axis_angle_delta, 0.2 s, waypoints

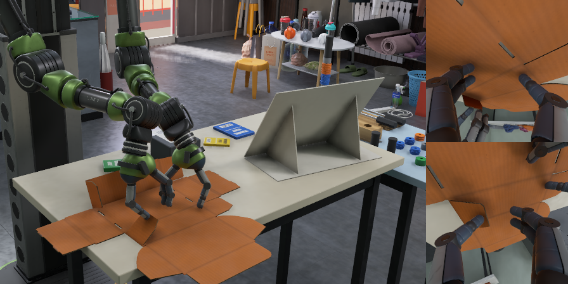R 649 -43 863, 27 28 -92, 0 96 29, 45, tips 0 -32 145, 12 30 146, -12 31 147. L 601 78 822, 24 -33 -91, 74 68 -5, 76, tips 0 47 145, 12 -46 146, -12 -46 147. Base. Camera 1690 -741 1555, -71 60 -38, 63 77 3

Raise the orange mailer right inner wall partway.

right position: 0.6 -5.6 3.0; rotation: 0.67 0.03 -0.74 1.7; gripper: 4.5; thumb: 0.0 0.0 0.0; index: 0.0 -0.1 0.0; middle: 0.0 -0.1 0.0
left position: -0.1 0.1 -1.0; rotation: 0.55 0.83 -0.11 0.3; gripper: 7.4; thumb: 0.0 0.2 0.1; index: 0.0 0.6 0.1; middle: 0.0 0.1 0.0
base: 0.0 0.0 0.0
